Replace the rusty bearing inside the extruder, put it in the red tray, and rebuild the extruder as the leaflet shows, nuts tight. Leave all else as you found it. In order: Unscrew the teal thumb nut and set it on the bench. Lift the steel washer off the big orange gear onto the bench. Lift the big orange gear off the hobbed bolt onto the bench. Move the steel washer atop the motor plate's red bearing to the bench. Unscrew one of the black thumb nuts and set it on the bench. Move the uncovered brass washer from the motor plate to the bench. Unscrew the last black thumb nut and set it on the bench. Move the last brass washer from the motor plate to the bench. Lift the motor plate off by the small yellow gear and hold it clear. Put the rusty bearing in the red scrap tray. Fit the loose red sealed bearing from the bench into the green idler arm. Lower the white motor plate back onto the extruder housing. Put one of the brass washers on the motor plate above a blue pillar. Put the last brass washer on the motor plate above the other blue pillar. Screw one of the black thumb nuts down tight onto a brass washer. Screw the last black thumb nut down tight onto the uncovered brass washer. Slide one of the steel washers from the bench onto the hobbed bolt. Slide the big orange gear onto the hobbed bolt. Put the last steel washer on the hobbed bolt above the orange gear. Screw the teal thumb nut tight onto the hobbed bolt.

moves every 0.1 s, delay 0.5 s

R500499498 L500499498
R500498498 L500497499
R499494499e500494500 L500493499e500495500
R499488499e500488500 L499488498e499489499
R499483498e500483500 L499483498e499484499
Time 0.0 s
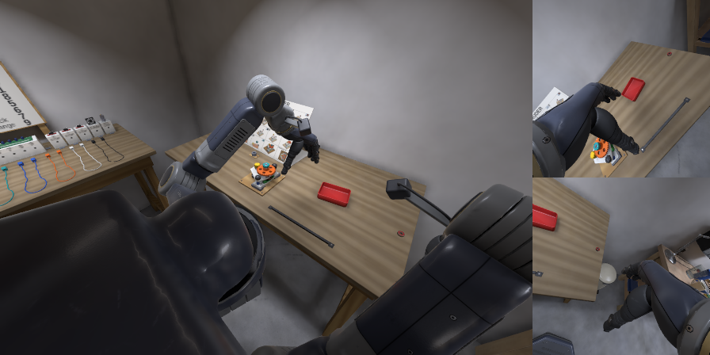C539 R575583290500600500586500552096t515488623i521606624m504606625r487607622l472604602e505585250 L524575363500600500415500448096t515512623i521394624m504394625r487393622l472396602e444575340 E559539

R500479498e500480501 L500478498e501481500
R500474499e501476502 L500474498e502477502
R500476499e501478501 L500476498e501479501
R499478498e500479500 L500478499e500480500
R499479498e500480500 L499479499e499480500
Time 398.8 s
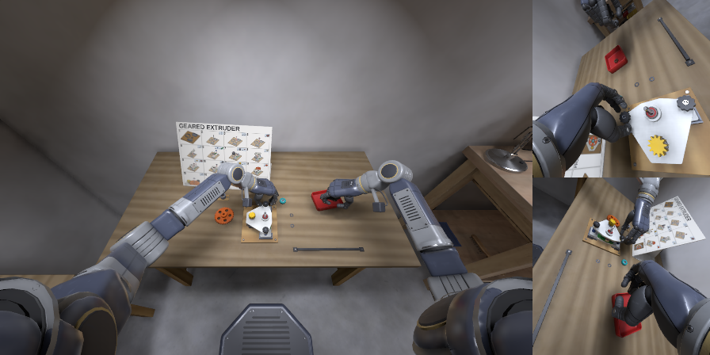C550 R561647342500600500406500533010t517529607i518565608m506543574r490540566l479539560e599609262 L498660353499600500408499462031t514476624i524430626m506431625r490459561l478460556e423609288 E500550

L499501498500448501500r500501501
L499501497500446501500r500501501e534494520
L500501497500446501500r500501501l500501501
L500500498499446501500
L500500498499445501500
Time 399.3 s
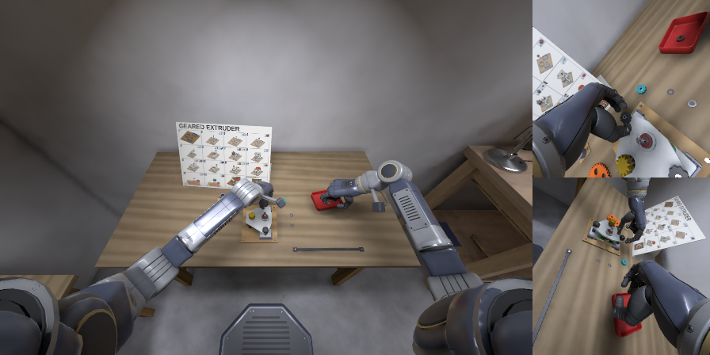C550 R561647342500600500406500533010t517529607i518565608m506543574r490540566l479539560e599609262 L497660353501600500473500404031t515476624i524430626m506430625r490459564l478460558e430619276 E500550

L500499498499446501500
L499500498499451501500
L499501499500457500500
L499502499500464500500
L499501499500479500500
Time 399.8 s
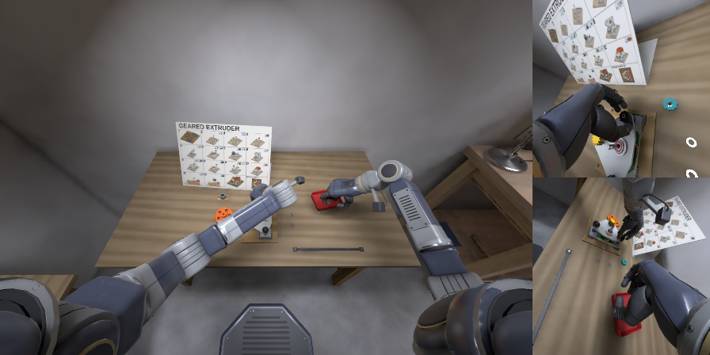C550 R561647342500600500406500533010t517529607i518565608m506543574r490540566l479539560e599609262 L497660353501600500568499427031t515476624i524430626m506430625r490460566l479461560e449616285 E500550

hold
hold
L498499498500500500500t500499500i500503499
Lt500495500i500507499m501504500
L499499499500501500500i500506500
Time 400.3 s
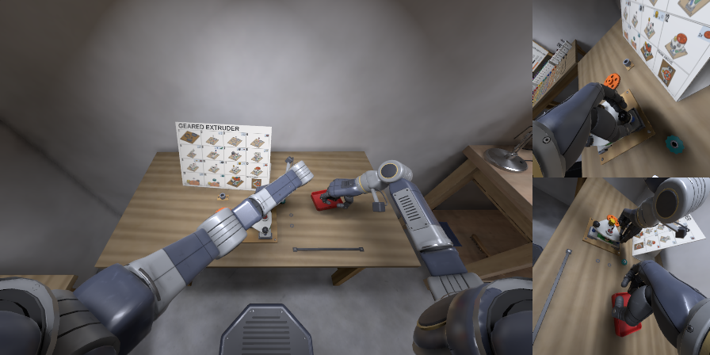C550 R561647342500600500406500533010t517529607i518565608m506543574r490540566l479539560e598609262 L497661353500600500600500499031t515476624i524430626m506430625r490460566l478461560e472601294 E500550

Lt500495500i500504500m500504500
L498499499500502500500t500495500i500505500m500505500
L498499499500502500500i500501500
L498499499500502500500t500501500m500505500
L499499498500504500500t501495498i499503499m500501499
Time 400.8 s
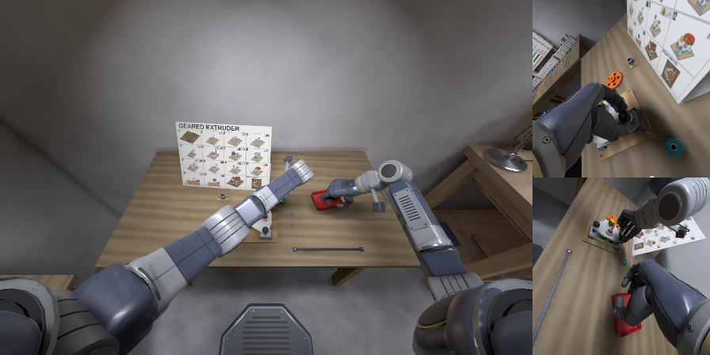C550 R561647342500600500406500533010t517529607i518565608m506543574r490540566l479539560e599609262 L497661353500600500600500501025t515474624i524435625m506432625r490460566l478461560e474599295 E500550

L499499498500509500500t501490497i499505498m500502498r500499498l500499498
L498499498500524500500i499505499r500500497l501500497e476518494
L498499498500539500500m500503499r500500497l501499497
L499499497500547499500r500500497l501499497
L499499498500551499500r500500497
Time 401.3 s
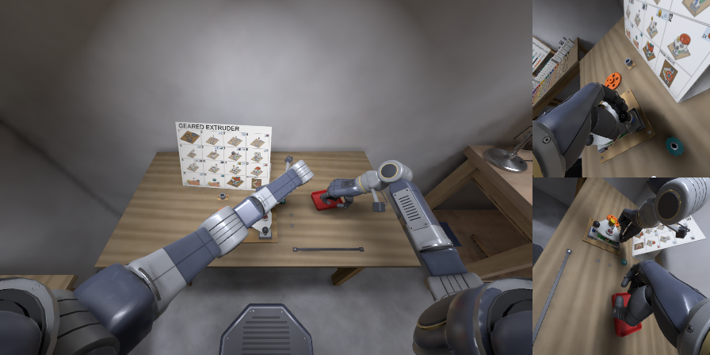C550 R561647342500600500406500533010t517529607i518565608m506543574r490540566l479539560e599609262 L497661353500600500600500497020t515472625i524437626m507437626r490460566l478461560e473600294 E500550

L499499499500553500500t499490497i499506498r500500497l500500498e454521479
L499499500501554500500t499489497m499504498r500500497l500500498
L499499500500554499500t499488497i499507498l500500498
L499498500500553499500r500499498l500499498e464508481
L499498501501553500500r500499498l500499498
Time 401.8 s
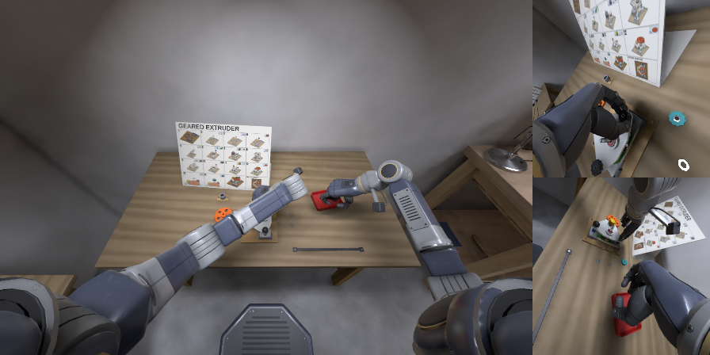C550 R561647342500600500406500533010t517529607i518565608m506543574r490540566l479539560e599609262 L497661352500600499579499439018t516470624i524437626m507436625r490460562l479460556e458611289 E500550

L499498501501552499500m500505499
L499498501500550499500
L499498501500548499500r499499499l500499499e476480521
L499499500500547499500
L499499500500546499500
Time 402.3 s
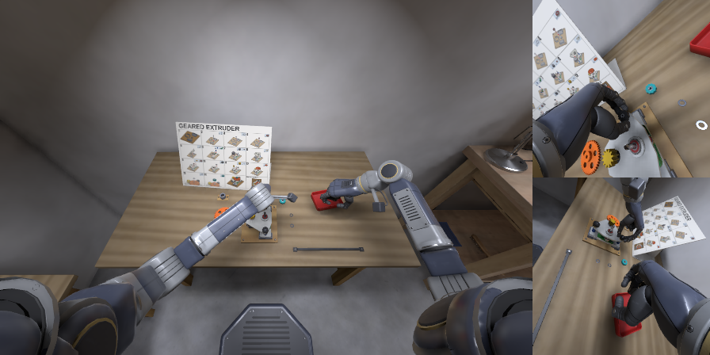C550 R561647342500600500406500533010t517529607i518565608m506543574r490540566l479539560e599609262 L497661353500600499489499401018t515470624i524438626m506436625r490459558l478459552e436620277 E500550

L499498499499546500500r500498499
L500498499500548500500
L500498498500550499500
L500499499500547499500
L499500500500543499500
